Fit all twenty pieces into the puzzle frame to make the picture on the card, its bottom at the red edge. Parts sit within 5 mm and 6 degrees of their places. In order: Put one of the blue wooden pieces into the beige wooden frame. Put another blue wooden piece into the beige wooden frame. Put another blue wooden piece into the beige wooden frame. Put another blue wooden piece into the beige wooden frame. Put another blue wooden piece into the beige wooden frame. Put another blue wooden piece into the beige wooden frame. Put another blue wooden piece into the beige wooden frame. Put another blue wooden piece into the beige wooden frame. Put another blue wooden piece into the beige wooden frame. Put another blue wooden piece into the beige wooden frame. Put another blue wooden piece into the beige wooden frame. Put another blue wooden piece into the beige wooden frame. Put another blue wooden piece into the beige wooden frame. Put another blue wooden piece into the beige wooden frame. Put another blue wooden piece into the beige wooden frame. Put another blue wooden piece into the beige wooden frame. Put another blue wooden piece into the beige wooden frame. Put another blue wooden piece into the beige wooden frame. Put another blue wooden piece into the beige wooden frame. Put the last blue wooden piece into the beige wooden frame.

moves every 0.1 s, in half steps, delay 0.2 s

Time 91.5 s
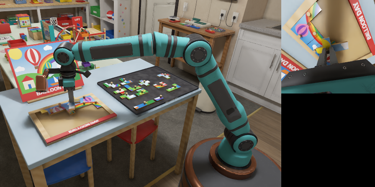C530 R424642468501600500530500405011

R372500434499452502500
R400510449500462500500
R429522463500472500500
R459532478
R483538489
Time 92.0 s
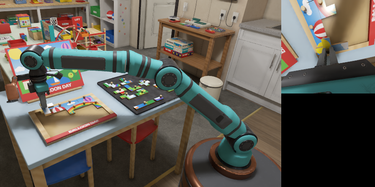C530 R398643455500600500560500420011

R495534496
R501528498
hold
hold
R503500500
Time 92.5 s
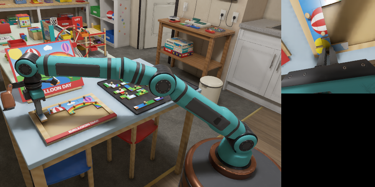C530 R394650453500600500563500423011

hold
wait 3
R503500500500498500500
R503502500
R503506500
R503508500
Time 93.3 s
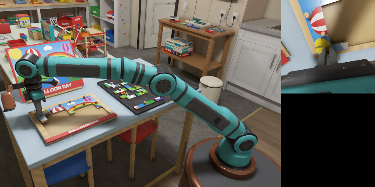C530 R394651453500600500563500423011

R501510498
R500508500
R500508500
R500506500
hold
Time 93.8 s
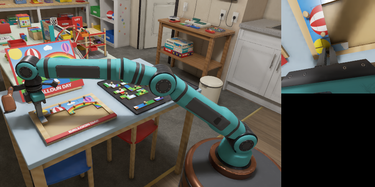C530 R394653454500600500564500423011

hold
hold
R503498500
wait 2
R503496500500500500510
R503496500500500500507
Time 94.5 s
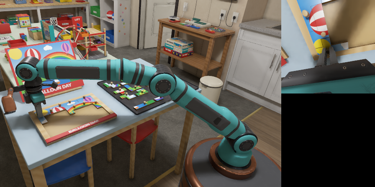C530 R393655454500600500564500423011

hold
hold
R503486497
R503466497
R510446500502502501500
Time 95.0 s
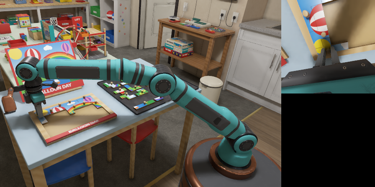C530 R393654454500600500564500423018

R522436505502504501500
R548440514500510500504
R579454523500514500500
R610466531500520500500
R638480539499524502500
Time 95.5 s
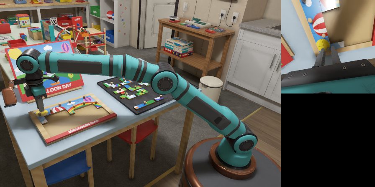C530 R397646455500600500562500421022

R655490545499528502500
R666498551500530500500
R668502552500532500500
R669504551500532500500
R670504550500532500500
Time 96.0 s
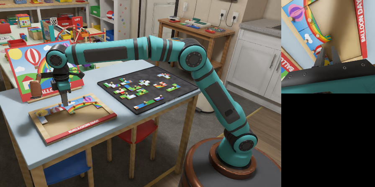C530 R424643463500600500547500412022

R671504549500530500500
R670504549500530500500
R669506551500530500500
R669506550501532498500
R669504551501532498500
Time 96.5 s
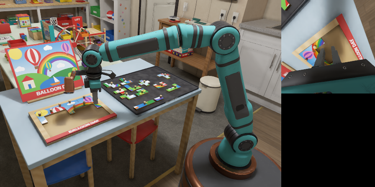C530 R457644473499600500527500404022

R669504552500532498500
R668502551500530500500
R667504549502530500500
R661510547502528500500
R644516542502526500500
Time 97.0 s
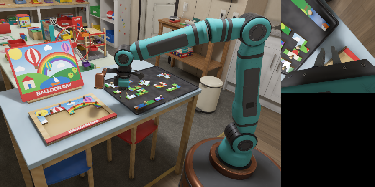C530 R490646484500600500506500400022

R610518532500520498500
R573514522500514498500
R539508510
hold
R508500501
